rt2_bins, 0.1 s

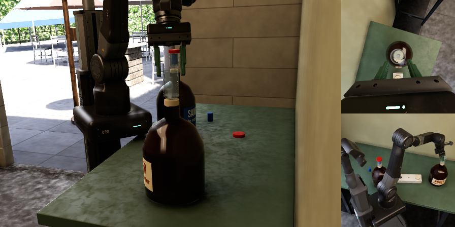R 600 -3 1074, 29 -13 -95, -43 -90 -1, 51. Camera 1381 -406 1204, -86 44 -27, 46 89 -4

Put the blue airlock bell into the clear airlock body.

0 115 139 133 128 128 131 148
